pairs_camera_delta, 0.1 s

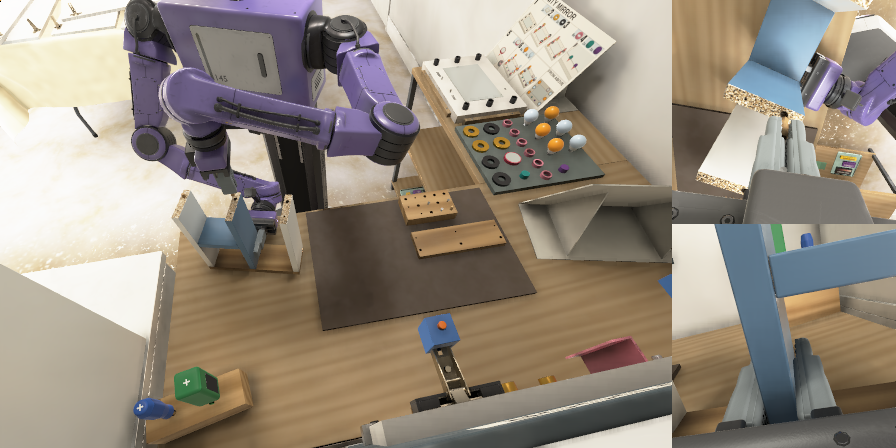R -223 71 841, -8 78 -62, -100 -5 6, 20. L -225 -80 673, 2 57 82, -17 -81 56, 6. Base. Camera 799, -2 -56 -83

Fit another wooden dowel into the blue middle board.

R: position x=+0 y=+1 z=+1 rotation rx=+0.2 ry=+0.0 rz=+0.0 grip=-20 | L: position x=+0 y=+2 z=+1 rotation rx=+0.0 ry=+0.0 rz=+0.1 grip=-6 | base forward=+0 left=+0 turn_left=+0.0
